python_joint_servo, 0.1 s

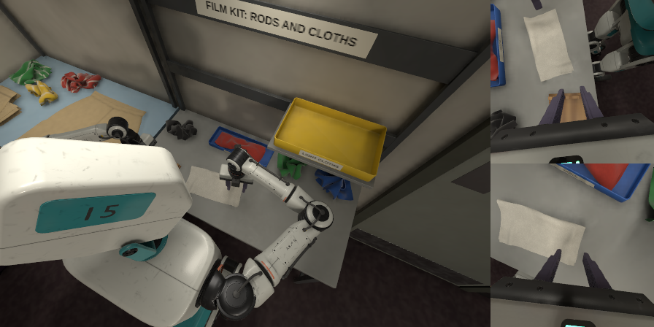R joints 82 27 -83 108 85 -92 63, 404 -54 82, 0 7 -100, 29 -95 -7, 55. L joints 121 84 -118 130 -72 78 -46, 322 268 127, -1 -31 -95, -100 0 0, 40. Torso joints 327. Base. Camera 77 -259 973, 44 22 -87, 43 -90 -1
right.servo_j([1.424, 0.468, -1.441, 1.882, 1.476, -1.600, 1.102])
right.gripper.move(0.055)
left.servo_j([2.116, 1.464, -2.060, 2.266, -1.263, 1.356, -0.810])
left.gripper.move(0.040)
torso.move(0.327)
base.move(0.000, 0.000, 0.000)

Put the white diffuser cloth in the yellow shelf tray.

right.servo_j([1.420, 0.449, -1.431, 1.812, 1.481, -1.602, 1.181])
left.servo_j([2.114, 1.498, -2.051, 2.224, -1.228, 1.373, -0.888])
